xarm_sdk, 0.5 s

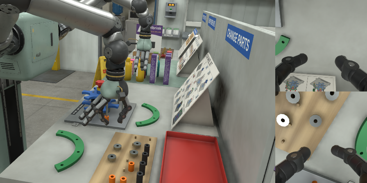R 517 -264 110, -1 -1 -100, -84 -55 2, 30, tips 0 -25 145, 23 102 129, 0 23 146, -23 103 129. L 539 266 175, 0 -1 -100, 0 100 -1, 41, tips 0 30 145, 23 -102 129, 0 -28 146, -23 -100 131. Base. Camera 704 -1021 495, -13 93 -34, 98 16 6
right.set_servo_cartesian([516.8, -263.6, 110.4, 179.0, 0.0, -56.8])
right.set_gripper_position(200)
right.move_thumb(0.0, -24.8, 144.5)
right.move_index(23.0, 102.4, 128.9)
right.move_middle(0.0, 22.5, 146.3)
right.move_ring(-23.0, 102.7, 129.2)
left.set_servo_cartesian([538.7, 265.8, 174.8, -179.4, 0.0, -179.9])
left.set_gripper_position(273)
left.move_thumb(0.0, 30.2, 144.9)
left.move_index(23.0, -102.1, 129.4)
left.move_middle(0.0, -28.1, 146.4)
left.move_ring(-23.0, -100.5, 131.1)
base.move(0.0, 0.0, 0.0)

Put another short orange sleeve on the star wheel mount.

right.set_servo_cartesian([564.5, -378.0, 82.2, 179.3, -0.1, -45.0])
right.set_gripper_position(201)
right.move_thumb(0.0, -25.0, 144.5)
right.move_index(23.0, 102.0, 129.4)
right.move_middle(0.0, 22.6, 146.3)
right.move_ring(-23.0, 102.7, 129.3)
left.set_servo_cartesian([539.0, 265.3, 174.7, -179.4, 0.0, -179.9])
left.set_gripper_position(278)
left.move_thumb(0.0, 30.4, 145.2)
left.move_index(23.0, -101.5, 129.7)
left.move_middle(0.0, -28.4, 146.3)
left.move_ring(-23.0, -103.6, 128.0)
